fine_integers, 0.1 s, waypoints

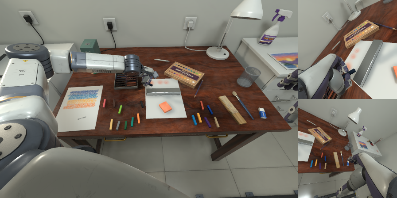R 449 -168 1081, 0 0 -100, 100 0 0, 96, tips 15 -12 123, 21 106 124, 4 106 125, -13 107 122, -28 104 102. L 583 290 805, 3 -2 -100, -100 1 -3, 0, tips 17 -35 107, 19 -55 108, 6 -44 67, -10 -41 60, -22 -41 54. Base. Camera 117 36 1325, 55 30 -78, 47 -88 0
44932,-16809,108058,-22201,-22211,-4,9600,1496,-1203,12307,2111,10564,12424,395,10632,12533,-1254,10667,12163,-2810,10437,10222,58260,29038,80471,-22076,22218,-507,0,1725,-3503,10651,1863,-5524,10800,629,-4431,6659,-993,-4093,5988,-2176,-4058,5400,0,0,0

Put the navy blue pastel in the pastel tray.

44955,-16780,108002,-22205,-22213,9,9600,1492,-1200,12307,2112,10562,12425,393,10631,12533,-1256,10665,12164,-2811,10435,10223,57783,36870,80371,-24720,19267,-315,0,1743,-3801,10517,1873,-5288,10642,626,-4442,6663,-1008,-4015,6038,-2108,-4019,5420,-8,22,-7
